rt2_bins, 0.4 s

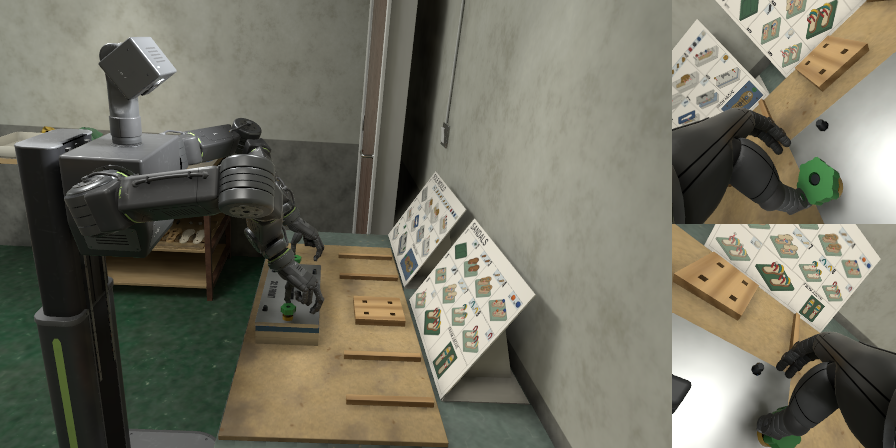R 459 -64 101, 0 -1 -100, 97 -25 0, 50, tips 12 4 104, 20 67 105, 5 67 105, -8 34 55, -18 32 50. L 456 220 99, 0 -1 -100, -100 0 0, 50, tips 13 -4 104, 20 -67 105, 5 -67 105, -9 -34 55, -18 -33 50. Base. Camera 486 -1098 714, 4 93 -36, 100 -2 6

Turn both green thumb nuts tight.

0 115 103 127 128 128 128 124 129 131 128 128 128 128 128 128 128 128 128 128 128 128 128 123 100 127 128 128 128 125 128 125 128 128 128 128 128 128 128 128 128 128 128 128 128 128 128 128
